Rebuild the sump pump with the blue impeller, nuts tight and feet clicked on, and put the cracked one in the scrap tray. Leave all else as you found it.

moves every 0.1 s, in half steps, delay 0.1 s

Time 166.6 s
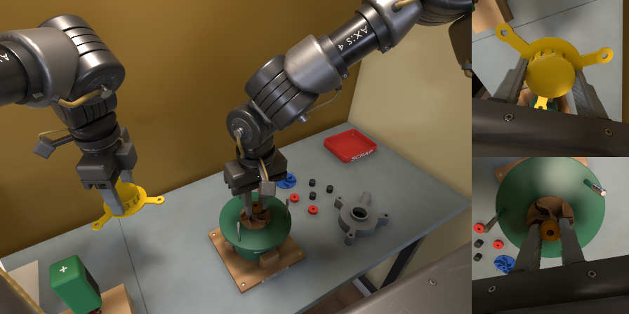C540 R504623352500600500408500460023e561518350 L442606346500600500503500600055e429522286

hold
R502472501
R502444501
R502424501
R507428504500502500500
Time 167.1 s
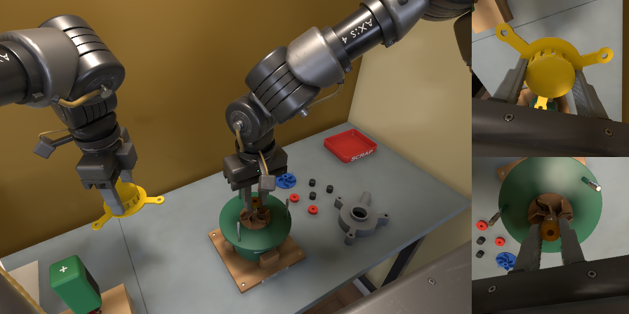C540 R504618353500600500408500461023e563516349 L442606346500600500503500600055e429522286

R523444533500514500500
R542464567500528500500
R559484591498538499500
R567496602500540500500
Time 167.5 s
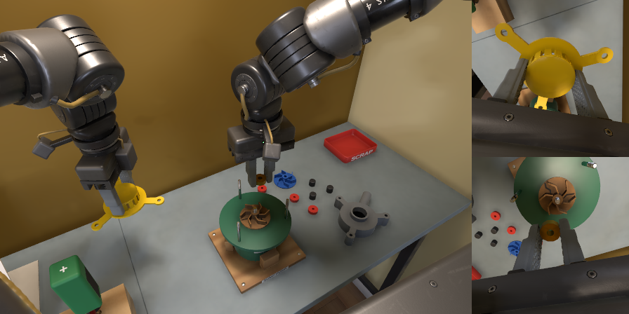C540 R508607358500600500405500469023e570510348 L442606346500600500503500600055e429522286

R567500602501540498500
R566500599501540498500
R566500599501542498500
R567500602500542500500e550522546
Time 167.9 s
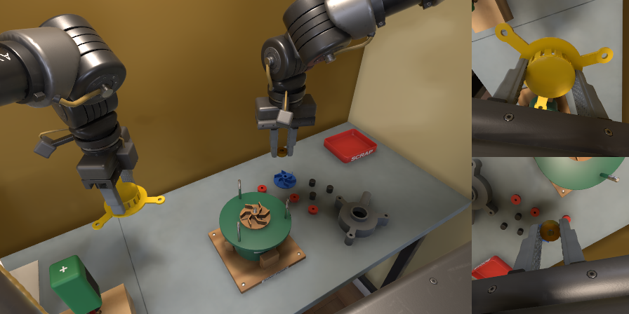C540 R522606378500600500400500496023e580512357 L442606346500600500503500600055e429522286

R568500603500542500500e547526547
R568502603500542500500e544534552
R564514598503544499500e536538550
R561532592501544498500e533552555
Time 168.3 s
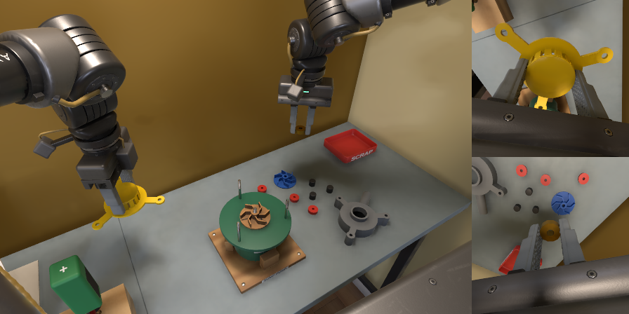C540 R535606398500600499403500525023e590516366 L442606346500600500503500600055e429522286

R548562573501542498500e527570561
R536590555500540500500e524582564
R518610529501534498500e514586556
R507618513502530501500e510590552
